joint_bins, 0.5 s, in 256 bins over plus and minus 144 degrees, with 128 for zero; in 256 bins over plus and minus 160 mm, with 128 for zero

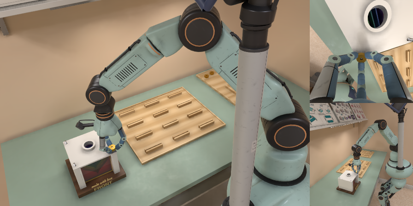R joints -52 33 94 -8 49 110, 317 419 158, -1 0 -100, 60 -80 0, 20, tips 0 -18 146, 15 9 147, -16 9 147. Torso joints 273. Base. Camera -340 584 876, 69 -37 -62, -49 -87 -4

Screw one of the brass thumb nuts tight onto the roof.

128 128 128 128 128 175 8 128 128 128 128 128 128 128 128 128 128 128 128 128
